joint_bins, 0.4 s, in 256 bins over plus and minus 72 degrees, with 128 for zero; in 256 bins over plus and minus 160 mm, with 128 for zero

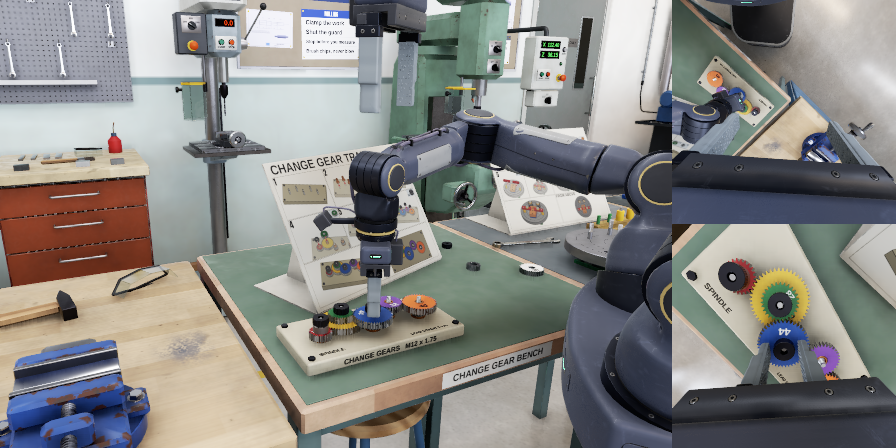R joints 10 76 64 88 -80 84 -129, 479 12 68, 0 -1 -100, 37 -93 1, 34. L joints -21 9 1 78 -19 100 20, 402 193 418, 0 0 -100, 0 100 0, 110. Torso joints 578. Base. Camera 206 764 449, 40 -87 -29, -91 -42 1

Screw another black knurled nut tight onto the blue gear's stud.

128 129 130 127 128 129 81 0 128 128 128 128 128 128 128 255 127 128 128 128
